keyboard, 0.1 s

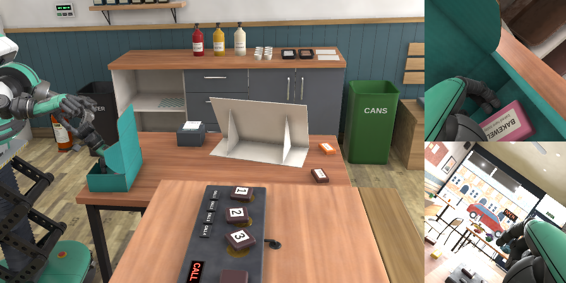R -418 428 1099, 69 72 9, 71 -70 9, 55, tips 15 -1 124, 15 94 125, 6 43 74, -10 40 66, -21 39 60. L -437 785 1359, 0 100 0, -97 0 24, 58, tips 15 -10 124, 24 -83 125, 7 -83 125, -10 -40 65, -22 -40 58. Base. Camera 814, -2 43 90, 100 5 0

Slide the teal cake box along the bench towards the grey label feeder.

R> x1 L> a1 r19 w1
